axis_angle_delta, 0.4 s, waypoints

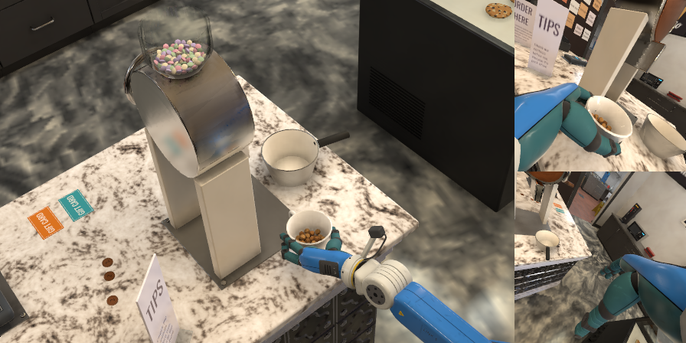R 509 -339 395, 0 0 -100, 100 0 0, 96, tips 15 -12 123, 21 106 124, 4 106 125. L 666 192 89, 51 -78 -38, -84 -55 0, 81, tips 14 -1 124, 21 -102 125, 4 -92 125. Base. Camera 321 1018 1282, 32 -59 -74, -91 -40 -8

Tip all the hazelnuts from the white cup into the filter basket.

right position: 0.0 0.0 0.0
left position: 0.0 -0.3 0.5; rotation: 0.97 -0.11 -0.22 0.2; gripper: 6.6; thumb: 0.3 -3.1 -0.1; index: -0.1 1.7 0.3; middle: 0.0 0.9 -0.1
base: 0.0 0.0 0.0
